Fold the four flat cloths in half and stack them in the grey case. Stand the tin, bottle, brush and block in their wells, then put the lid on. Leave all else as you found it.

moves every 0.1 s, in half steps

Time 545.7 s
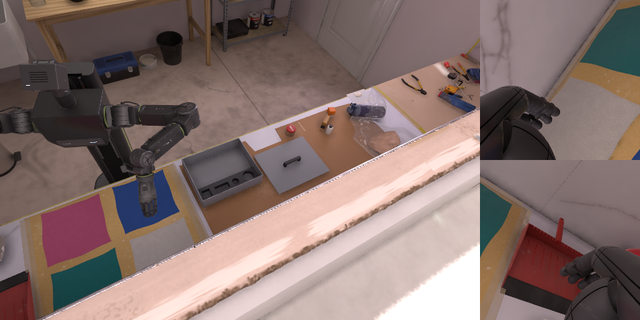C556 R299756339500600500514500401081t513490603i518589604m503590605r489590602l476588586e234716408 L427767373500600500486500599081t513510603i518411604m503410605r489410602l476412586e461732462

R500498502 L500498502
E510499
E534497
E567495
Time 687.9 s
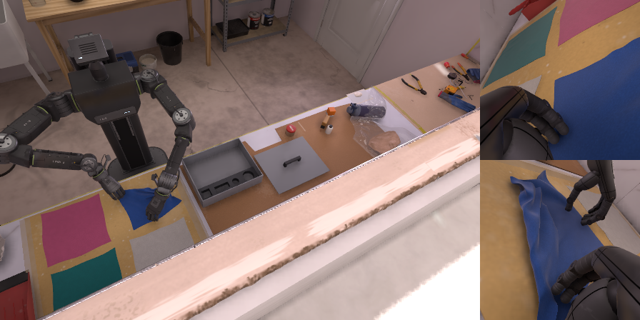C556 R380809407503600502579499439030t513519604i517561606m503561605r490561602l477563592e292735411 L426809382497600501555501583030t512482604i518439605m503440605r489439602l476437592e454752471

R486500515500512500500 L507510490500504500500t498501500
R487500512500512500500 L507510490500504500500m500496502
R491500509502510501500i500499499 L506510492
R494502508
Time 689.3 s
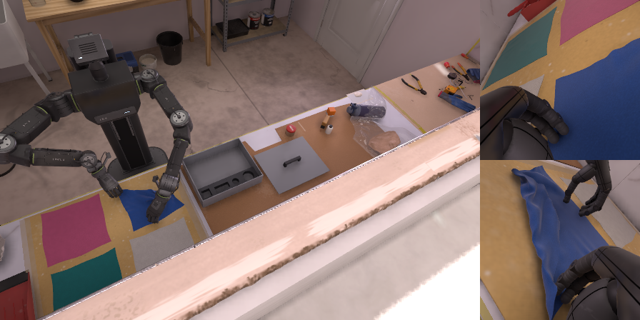C556 R377809410503600502574500433030t513518605i517560605m503560605r490561602l477563592e290737412 L427809380497600501557501582031t513482605i518439605m503439605r489439602l476437592e452753469

Rm500501500
Lm500496502
Lt500496500i500501500m500499501r500504500l501505500
L502510501500502500500t501490499i500505500m500502500r500505500
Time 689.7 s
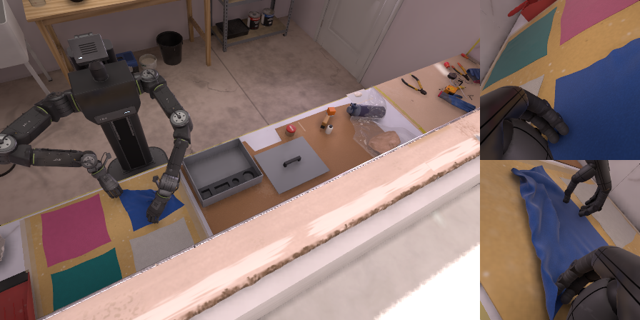C556 R378809409503600502574499433030t513518605i517560605m503560605r490561602l477563592e290737412 L427809380497600501557501582031t513482604i518440605m503439605r489440602l477438592e452754470

Lt501484496i499508498m500504499
R502498501m500502501 Lt501487497i500506499r500503500l500503500
R501492503 L501504503t500495499m500503500r500503500l500503500
R501486503 L502498505t500503502i500500501r500503500l500503500
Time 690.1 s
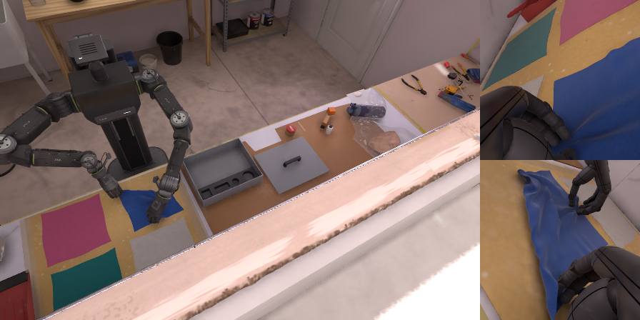C556 R378809409503600502574500433030t513517605i517560605m503560605r490561602l477563592e290736412 L427810379497600501558501582012t514468601i518446604m503443603r489445602l477443592e452754469

R502478501 L504492506t499505502i500499501m500500501
R502474501 L504484506m500500501r500502500l500502500
R503474499m500499500 L502480505t500503501m500501501r500502500l500502500
R504478496500498500500e501482503 L501476507500498500500t500507501i500496501m500498501r500494500l500494500
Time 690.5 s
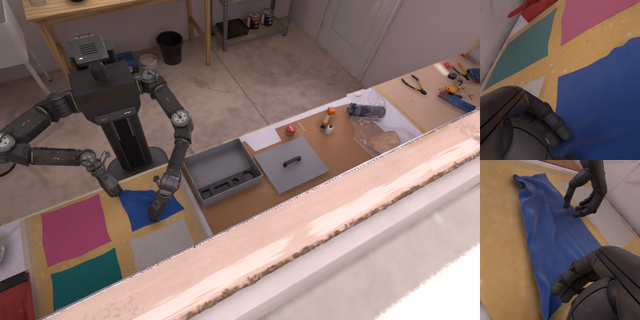C556 R378806409502600502574500433031t513517605i517560605m503561606r490561602l477563592e290735412 L428809380497600501558501582016t513473603i518445605m503444605r489448602l477446592e452753470

R510480489500496500500e508480502 L504480509t500509501i500494501m500495501r500491500l500491500
R513484487500496500500 L506484510500496500500i500495500
R512488490
R506494496500498500500
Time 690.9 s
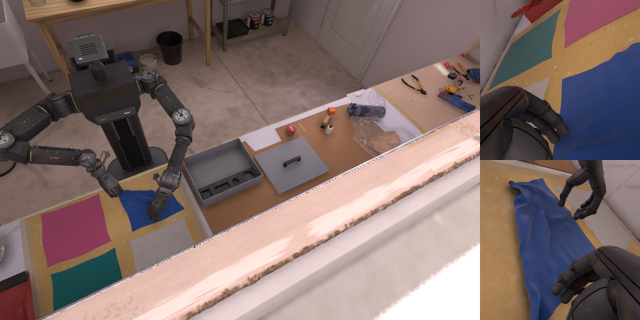C556 R380803407502600502575500434030t513517605i517560605m503561606r490561602l477563592e291732412 L429806381497600501556501583030t513482604i518440605m503439606r489439602l477438592e454751471

hold
hold
hold
R523488476500490500500 L512484517500486500500
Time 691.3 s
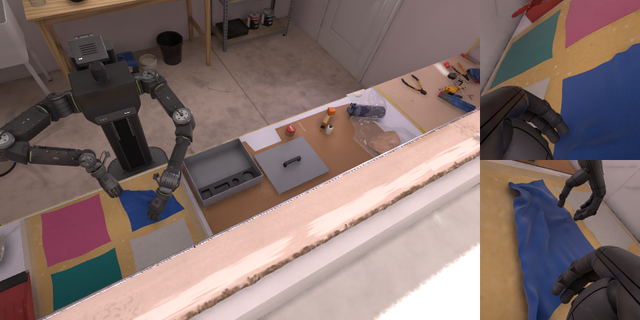C556 R380803406502600503576500435030t513517605i517560605m503561606r490561602l477563592e291732413 L429805381497600501556501583030t513482604i518439605m503439606r489439602l477437592e454751471

R545480451500480500500 L521474529500474500500
R557476441500476500500 L529472535500466500500
R555480445498478499500 L528480532502466501500
R552484450498480499500e548488493 L526486529502468501500
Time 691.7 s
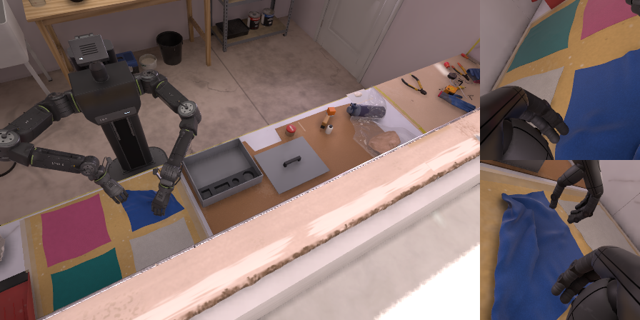C556 R389800397501600503584501445030t513517605i517560605m503561606r490561602l477563592e297729412 L433802386497600501540501592031t513482604i518439605m503439606r489439602l477437592e460745477

R549490453498480499500e548494493 L520492526502470501500
R547494456499482497500e548500493 L515494523500472500500
R544496462499482497500 L514496521500472500500
R542498465499482497500 L509496518500474500500
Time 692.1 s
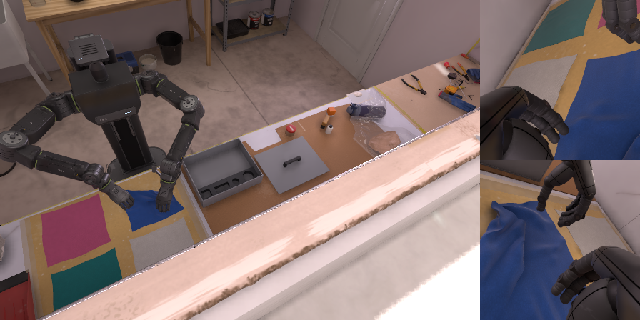C556 R397799390502600503589500454030t513517605i517560605m503561606r490561602l477563592e304729410 L436801389496600500524501597031t513482604i518439605m503439606r489439602l477437592e463740481

R541498467498480499500 L505498516500474500500e498470504
R545500469498478499500 L504498513500472500500
R547502470498476499500 L503500513500472500500
R548504471499476497500 L503500513500470500500
